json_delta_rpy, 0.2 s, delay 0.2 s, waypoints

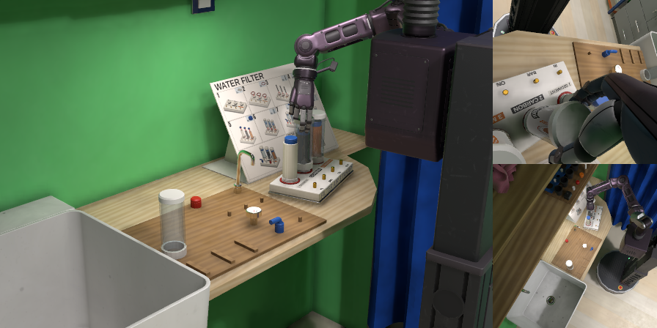R 468 -276 178, 24 -22 -95, -51 80 -31, 57, tips 12 2 105, 20 71 106, 5 71 105, -8 34 55, -18 32 50. Base. Camera -451 1211 733, 56 -75 -36, -80 -60 0

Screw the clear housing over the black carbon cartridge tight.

{"arm": {"position": {"x": 1.0, "y": 0.3, "z": 0.1}, "rotation": {"roll": 0.2, "pitch": -0.3, "yaw": -51.8}, "grip": 0.48, "thumb": {"thumb_x": 1.3, "thumb_y": 16.6, "thumb_z": -0.5}, "index": {"index_x": -0.8, "index_y": -6.7, "index_z": -0.4}, "middle": {"middle_x": 0.0, "middle_y": -8.4, "middle_z": -0.9}, "ring": {"ring_x": 0.0, "ring_y": 0.0, "ring_z": -2.0}, "little": {"little_x": 0.5, "little_y": 0.0, "little_z": -2.0}}, "base": {"forward": -0.1, "left": -0.1, "turn_left": 0.0}}
